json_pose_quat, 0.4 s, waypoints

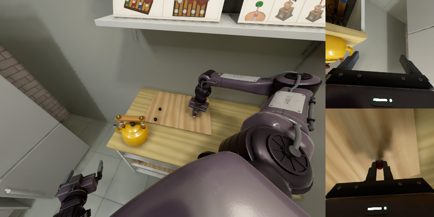R 378 -505 58, 0 0 -100, -90 -43 0, 16. L 425 165 92, 86 -17 -49, 24 97 9, 110. Base. Head -35 48. Camera 119 -49 648, 55 -38 -75, -57 -82 0
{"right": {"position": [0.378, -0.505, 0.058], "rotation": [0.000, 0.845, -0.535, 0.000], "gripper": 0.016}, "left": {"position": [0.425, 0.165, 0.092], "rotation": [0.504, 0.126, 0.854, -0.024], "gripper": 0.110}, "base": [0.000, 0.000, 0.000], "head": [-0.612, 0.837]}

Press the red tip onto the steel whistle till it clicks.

{"right": {"position": [0.413, -0.447, 0.118], "rotation": [0.001, 0.845, -0.535, -0.002], "gripper": 0.000}, "left": {"position": [0.413, 0.064, 0.114], "rotation": [0.475, 0.227, 0.844, -0.097], "gripper": 0.046}, "head": [-0.610, 0.837]}
